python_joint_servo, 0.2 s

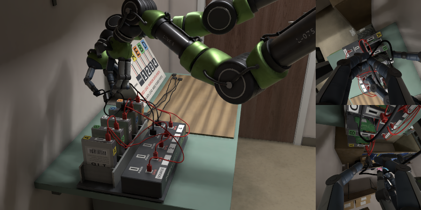R joints 0 54 33 55 -70 166, 738 -50 277, -35 67 -65, -92 -38 9, 52, tips 0 -22 145, 12 21 146, -12 72 145. L joints -27 39 76 -10 -79 168, 688 -19 304, 6 29 -96, 86 -50 -9, 0, tips 0 7 146, 12 -6 147, -12 -4 147. Torso joints 785. Base. Camera 310 856 690, 25 -87 -43, -96 -27 -2
right.servo_j([0.008, 0.945, 0.574, 0.953, -1.213, 2.891])
right.gripper.move(0.052)
right.move_thumb(0.000, -0.022, 0.145)
right.move_index(0.012, 0.021, 0.146)
right.move_middle(-0.012, 0.072, 0.145)
left.servo_j([-0.468, 0.687, 1.335, -0.183, -1.385, 2.940])
left.gripper.move(0.000)
left.move_thumb(0.000, 0.007, 0.146)
left.move_index(0.012, -0.006, 0.147)
left.move_middle(-0.012, -0.004, 0.147)
torso.move(0.785)
base.move(0.000, 0.000, 0.000)

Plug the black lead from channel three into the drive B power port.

right.servo_j([0.003, 0.935, 0.588, 0.952, -1.213, 2.897])
right.move_middle(-0.012, 0.073, 0.144)
left.move_thumb(0.000, -0.004, 0.141)
left.move_index(0.012, 0.004, 0.143)
left.move_middle(-0.012, 0.003, 0.144)
